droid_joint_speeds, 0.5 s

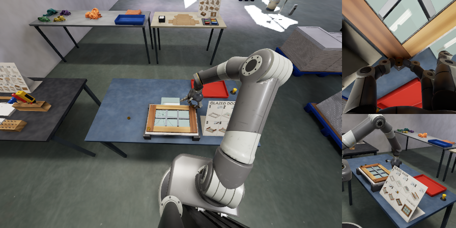R joints 13 45 31 100 -45 50 -36, 612 100 920, 0 0 -100, 56 83 0, 18, tips 0 -22 175, 30 107 171, 0 19 177, -30 98 175. Torso joints 825. Base. Head 11 57. Camera 9 171 1681, 53 10 -84, 19 -98 0

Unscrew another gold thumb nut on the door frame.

[0.20, 0.10, 0.28, 0.00, -0.32, 0.12, -1.50, 0.87, 0.000, -0.033, 0.012, 0.000, 0.000, 0.000, 0.000, 0.046, 0.019, 0.000, 0.001, 0.000, 0.000, 0.000, 0.000, 0.000, 0.00, 0.00]
